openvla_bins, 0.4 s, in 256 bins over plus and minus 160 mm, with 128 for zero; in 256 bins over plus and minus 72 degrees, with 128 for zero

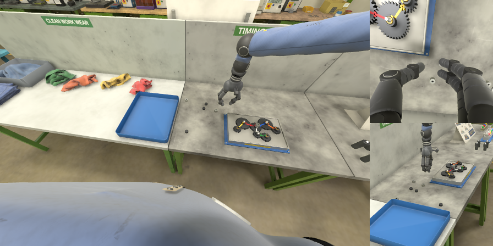R 283 -140 832, 0 59 81, -100 -7 5, 32, tips 0 -27 177, 15 27 178, -15 26 178. Base. Camera 713, 0 -58 -81

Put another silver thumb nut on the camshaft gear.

100 121 156 128 95 83 53 128 128 128 128 128 128 128 128 128 128 128 128
